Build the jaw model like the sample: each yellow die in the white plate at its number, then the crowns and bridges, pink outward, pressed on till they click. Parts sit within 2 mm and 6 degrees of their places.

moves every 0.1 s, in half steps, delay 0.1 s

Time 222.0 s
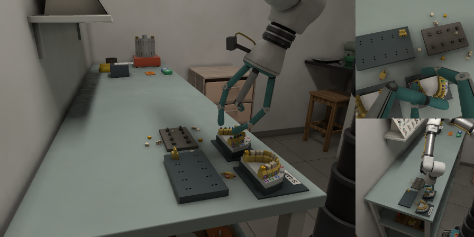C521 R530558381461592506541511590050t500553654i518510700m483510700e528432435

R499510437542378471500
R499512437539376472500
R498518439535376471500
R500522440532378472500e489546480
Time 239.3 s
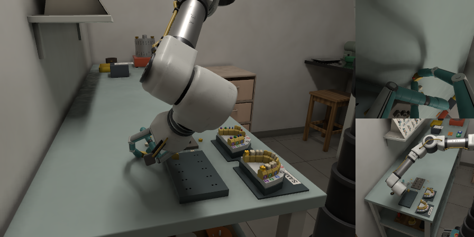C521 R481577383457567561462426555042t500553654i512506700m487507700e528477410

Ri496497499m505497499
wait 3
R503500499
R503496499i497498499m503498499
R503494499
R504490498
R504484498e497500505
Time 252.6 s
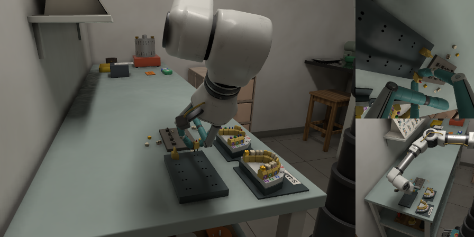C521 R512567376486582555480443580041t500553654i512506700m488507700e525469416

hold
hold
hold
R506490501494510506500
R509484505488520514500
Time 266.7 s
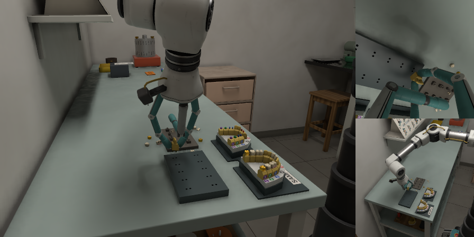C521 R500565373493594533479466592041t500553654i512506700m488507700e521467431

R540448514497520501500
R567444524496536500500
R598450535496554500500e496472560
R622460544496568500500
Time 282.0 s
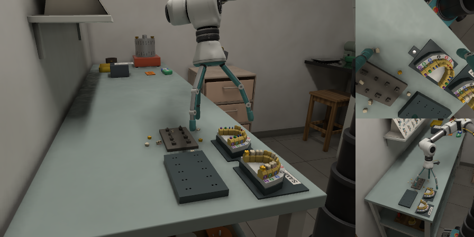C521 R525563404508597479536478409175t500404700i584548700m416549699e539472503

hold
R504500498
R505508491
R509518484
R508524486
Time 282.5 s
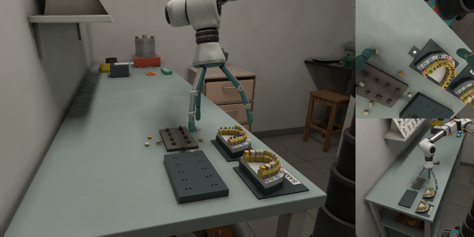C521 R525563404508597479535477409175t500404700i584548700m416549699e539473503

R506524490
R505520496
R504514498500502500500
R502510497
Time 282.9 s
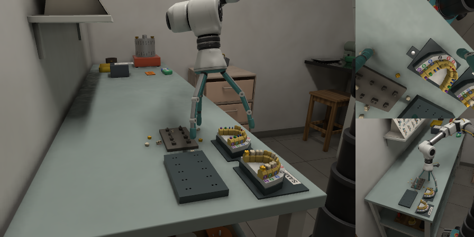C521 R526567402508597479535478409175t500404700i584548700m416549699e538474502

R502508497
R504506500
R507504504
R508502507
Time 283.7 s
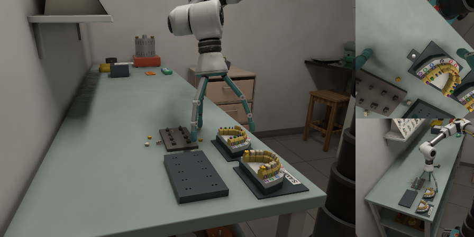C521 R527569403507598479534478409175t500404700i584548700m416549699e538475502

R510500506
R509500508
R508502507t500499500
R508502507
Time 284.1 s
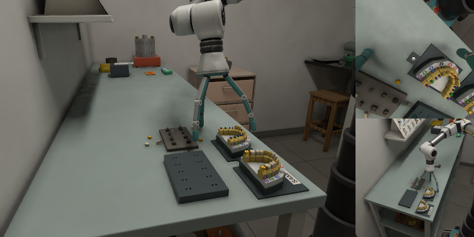C521 R528569405507598480534478409175t500404699i584548700m416549699e539475503

R508502507
R509500505
R506496501t500501500
R504494500
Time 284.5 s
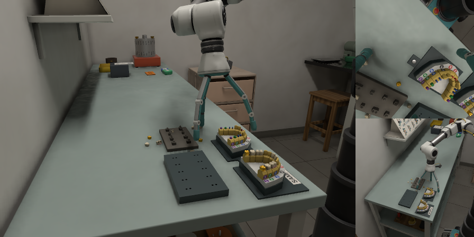C521 R529569406507598480534479409175t500402699i584548700m416549699e540475504

R503492499
R503488499
R503482499t500501501
R500470509
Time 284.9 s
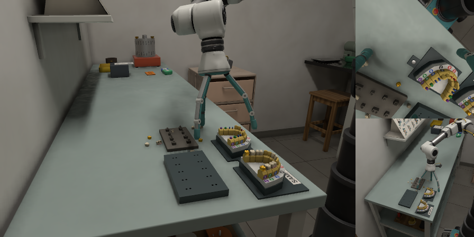C521 R529569406508598479534478409175t500403699i584548700m416549699e540475505

R495460518
R495466518t500500499
hold
hold
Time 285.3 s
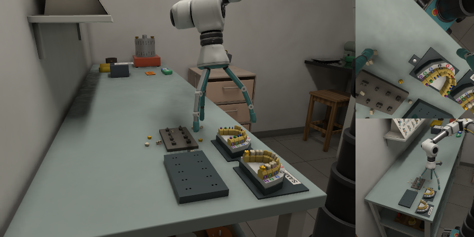C521 R528564408508597479534478409175t500404700i584548700m416549699e542473507

Rt500499500
R501496498
hold
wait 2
R499498495500506500500
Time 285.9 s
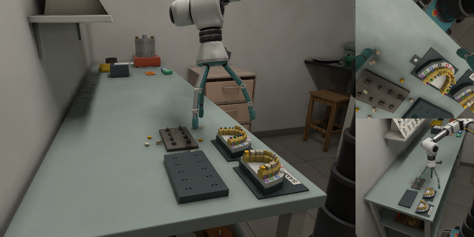C521 R528563409508597479534478409175t500403699i584548700m416549699e542473508

R497500494500510500500
R495500493500510500500
hold
R499498497
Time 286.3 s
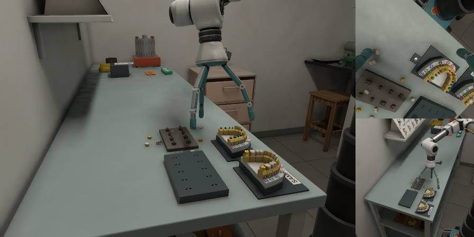C521 R527563408507597479530477407175t500403699i584548700m416549699e542473508

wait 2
R507508492e498496496
R508518486e493500492
R508524486e493506489
R506524490
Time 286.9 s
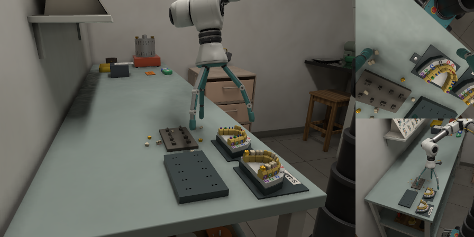C521 R527564407507597479530477407175t500403699i584548700m416549699e541473507

R504520493
R504514498
R503510499
R503508499
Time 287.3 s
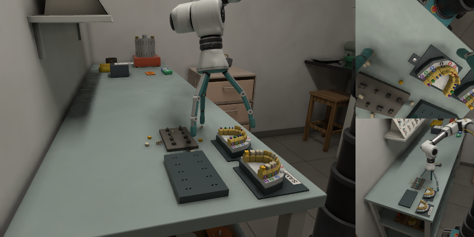C521 R528568406507597479530477407175t500403699i584548700m416549699e540474505

R504506500
R506504501
R507502504
R509500505
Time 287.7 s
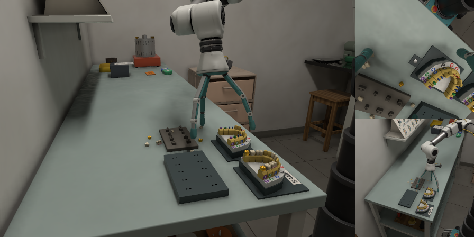C521 R528569407507597479530478407175t500403699i584548700m416549699e540475505

R510500506t500501500
R510500506
R509500505
R509500505
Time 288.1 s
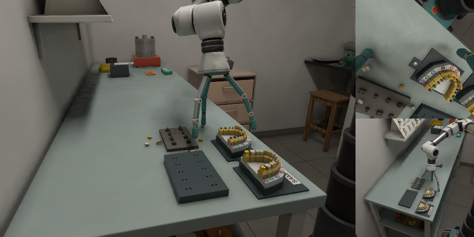C521 R529569408507597479530478407175t500404699i584548700m416549699e541475506

R509500505
R508500507
R509498508t500499500
hold
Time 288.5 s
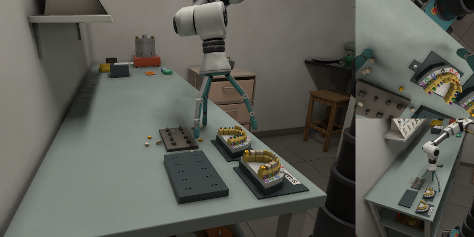C521 R530570409507597478530477407175t500404699i584548700m416549699e542475508

R507496504
R506494501
R504492500
R503490499
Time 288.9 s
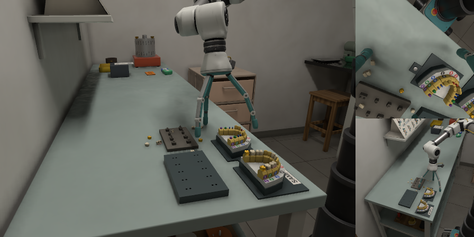C521 R531570410507597478530477407175t500403699i584548700m416549699e543475509

R501486498
R501482498
R498470508
R496462519
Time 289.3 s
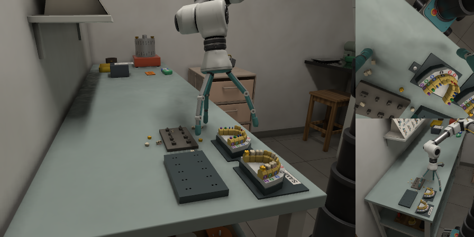C521 R531568410507597478530477407175t500403699i584548700m416549699e543474509

R496466519
hold
hold
hold
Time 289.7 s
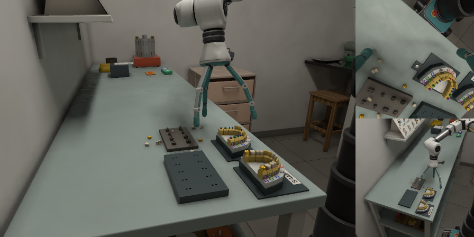C521 R530563412507597478530477407175t500403699i584548700m416549699e546472512

hold
R499498493500504500500
R495498485500506500500
R488500472500512500500
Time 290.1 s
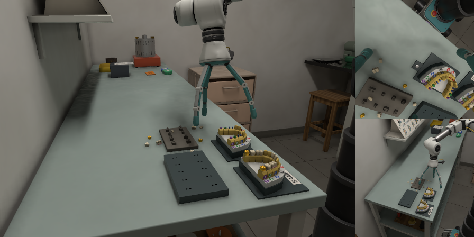C521 R530563412507597478529477407175t500403699i584548700m416549699e546472512

R481504464502514501500
R481510461502516501500
R481514464500514500500
R489518475500510500500
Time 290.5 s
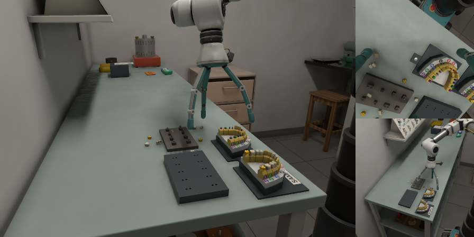C521 R527564408505598479522478405175t500403699i584548700m416549699e542473508

R495518485
R499516493
R502512497
R501508498
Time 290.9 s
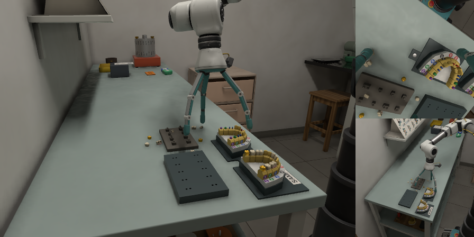C521 R525567405505597478519478404175t500403699i584548700m416549699e540474505

hold
hold
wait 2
R504502498
R504504498
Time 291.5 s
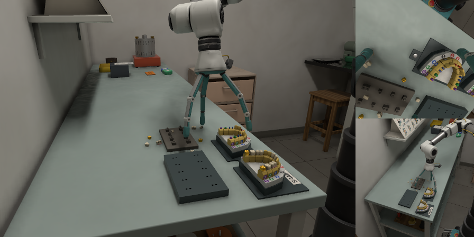C521 R525568405505597478519478404175t500403699i584548700m416549699e540475505

hold
R503502499
hold
hold
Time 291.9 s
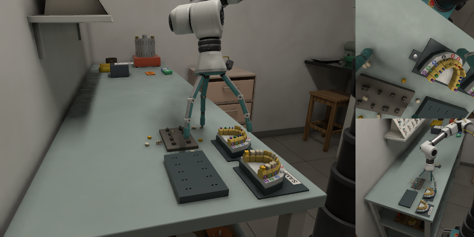C521 R525569405505597478519478404175t500403699i584548700m416549699e540475505

hold
R504500500
R506500501t500501500
hold
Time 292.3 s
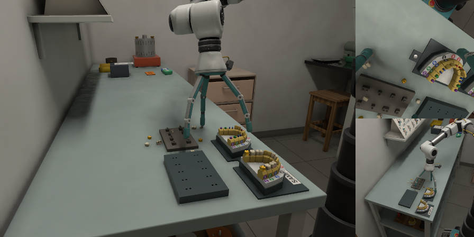C521 R525569405505598478519478404175t500403699i584548700m416549699e540475505

R504500500
hold
Rt500500501
hold
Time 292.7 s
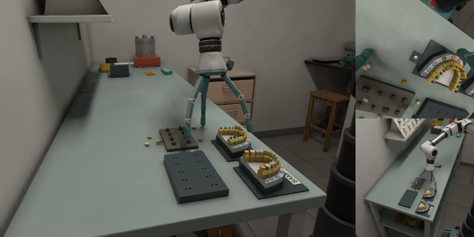C521 R526569406505598478519478404175t500404699i584548700m416549699e540475505

hold
hold
R504500500
R508500502t500501500
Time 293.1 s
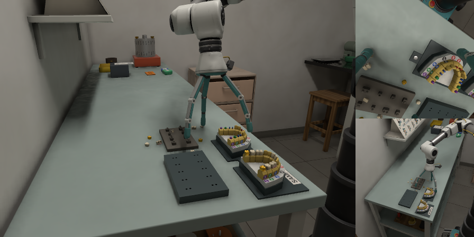C521 R526569406505598479519478404175t500403700i584548700m416549699e540475505

R509500505
R509500505
R508500502e507496511
hold
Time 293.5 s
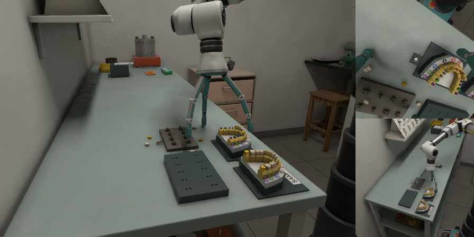C521 R527569407505598478519478404175t500404700i584548700m416549699e541475506

hold
hold
hold
hold
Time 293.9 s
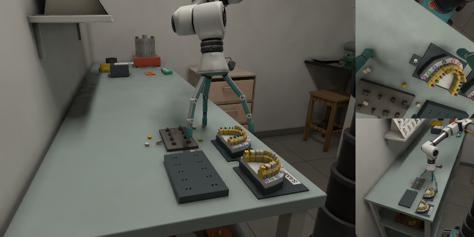C521 R527570407505598478519478404175t500404700i584548700m416549699e541475506

R504498500
R506498501t500500499
R509498505
R509500505t500499500
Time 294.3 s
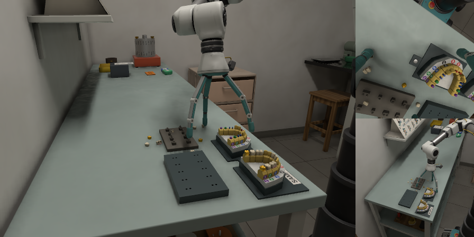C521 R527570407505597478519478404175t500404699i584548700m416549699e541475506

R510498506
R509498505
R508496502
R506494501
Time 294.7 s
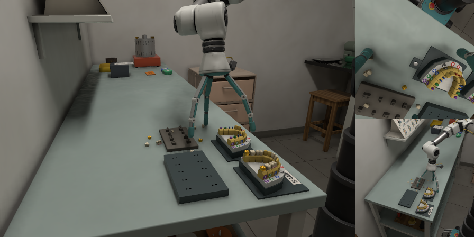C521 R528570408505597478519478404175t500403700i584548700m416549699e542475507

R504492500
R503490499
R503486499
R503480499
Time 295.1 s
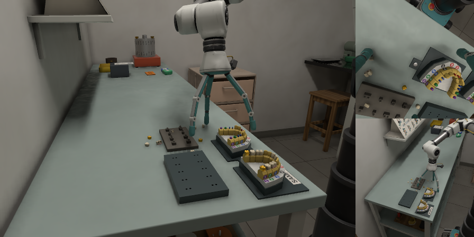C521 R529569408505597478519478404175t500403700i584548700m416549699e542475508

R500470509
R499462518
R498468520
hold
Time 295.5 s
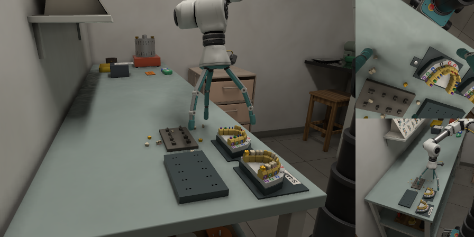C521 R528565410504597478519478404175t500403700i584548700m416549699e543473509

hold
R501494498
hold
hold
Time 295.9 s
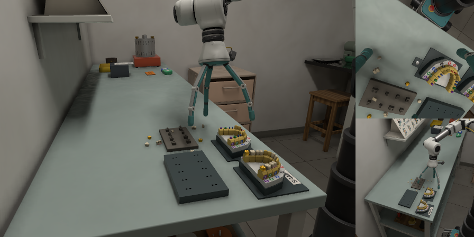C521 R528563411505597478519478404175t500403700i584548700m416549699e545472511

R502496497500492500500
R500494496502482501500
R498492492502466501500
R494492490502454501500
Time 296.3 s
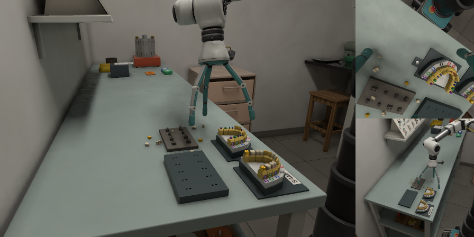C521 R528563411506598479524478405175t500403700i584548700m416549699e545472511

R493494489500448500500e485494482
R495496488500446500500e485498482
R496498491500454500500e487498483
R498500492500462500500
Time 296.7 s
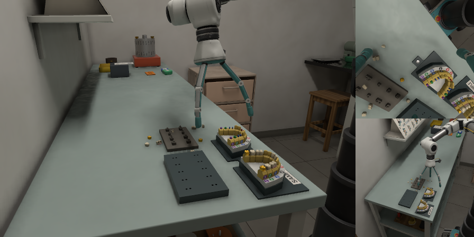C521 R527562410511598481548478415175t500403700i584548700m416549699e542472507

hold
hold
hold
R503498499499498502500
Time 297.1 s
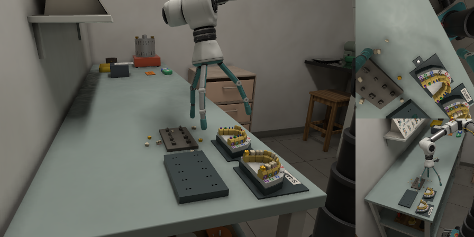C521 R527562409514598483559478422175t500403700i584548700m416549699e540472505

hold
hold
R507508492500500500500
R512520486
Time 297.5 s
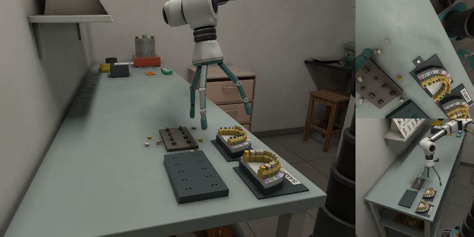C521 R527562409513598482559478423175t500403700i584548700m416549699e540472505

R512526486
R509524489
R506518494
R504514498
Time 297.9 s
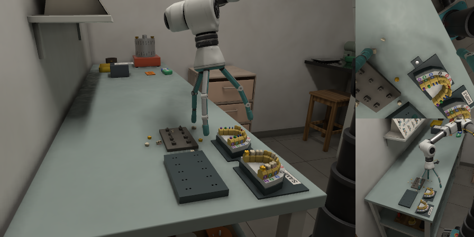C521 R528566408513597482559478422175t500403700i584548700m416549699e539473504

R503512499
R503508499
R503506502
R505502503
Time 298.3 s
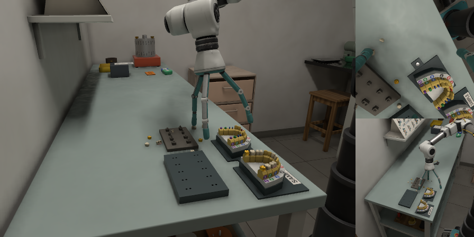C521 R528568408513597482559478422175t500403700i584548700m416549699e539475504

R506500506
R506500506t500501500
R504500505
hold
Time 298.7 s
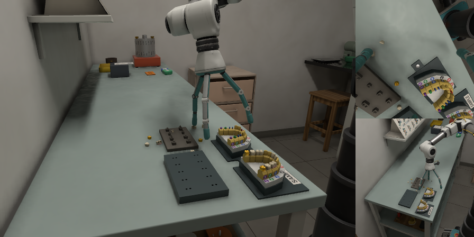C521 R529568409513598482559478422175t500403700i584548700m416549699e540475504

hold
hold
R503498499
hold
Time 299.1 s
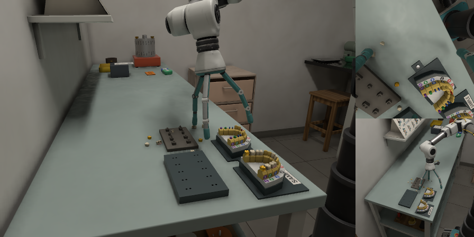C521 R529568409513598482559478422175t500404699i584548700m416549699e540475505

hold
R503498502
R507498504
R508498507
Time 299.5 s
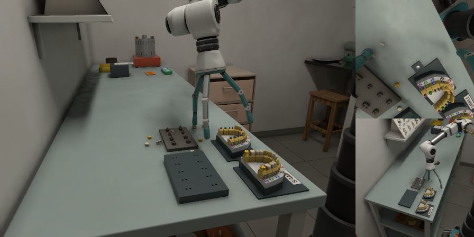C521 R529568409513598482559478422175t500404699i584548700m416549699e540475505

R507500508
R507500508
R507498508
R508498507
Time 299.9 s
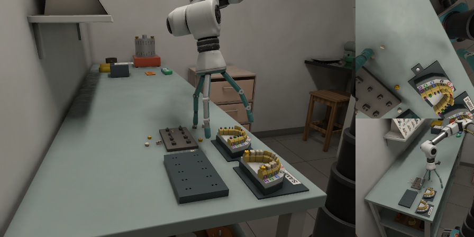C521 R530569411513598482559478422175t500404700i584548700m416549699e541475506

R506496506
hold
R502494501
R503492499
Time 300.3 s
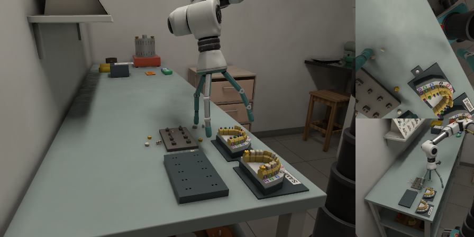C521 R530568412513597482559478422175t500404700i584548700m416549699e542475507

R503488499
R503484499
R499478502
R492466509
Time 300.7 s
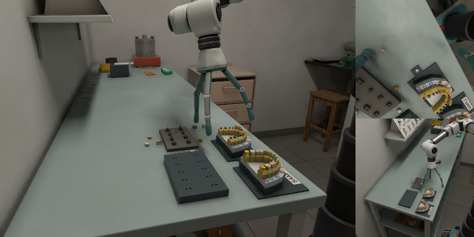C521 R530567412513597482559478422175t500404700i584548700m416549699e542474508

R488462516
R490470513
R496482507
hold
